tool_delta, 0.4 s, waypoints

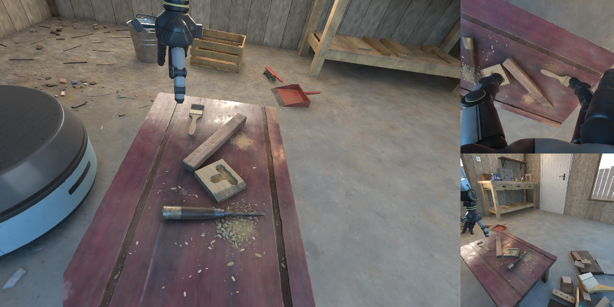R -117 321 613, -3 100 -9, -29 8 95, 136, tips 0 -82 177, 30 124 158, 0 77 179, -30 124 158. Camera 533, 9 69 72, 99 -13 0

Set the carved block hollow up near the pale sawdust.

R483464522509505467482t500511502i500498502m500484502r500498502
